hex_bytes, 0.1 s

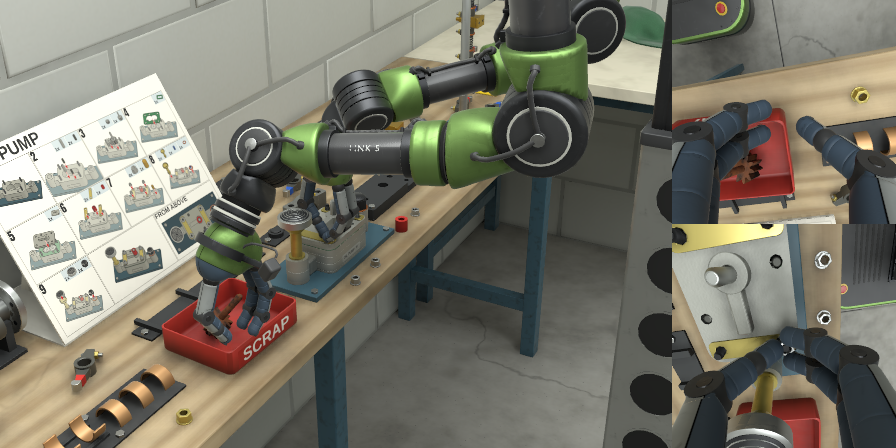R -35 697 1303, 0 100 0, 83 0 -56, 0, tips 0 -9 145, 12 6 145, -12 6 145. L -153 686 1021, 0 100 0, -73 0 -69, 20, tips 0 19 145, 12 -18 147, -12 -18 147. Base. Camera 1578, -2 47 88, 100 3 0

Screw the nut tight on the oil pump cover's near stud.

800800800800800800FFF8008127FB800800800800800800800800800800800800D73800800800800800800800800800800800800
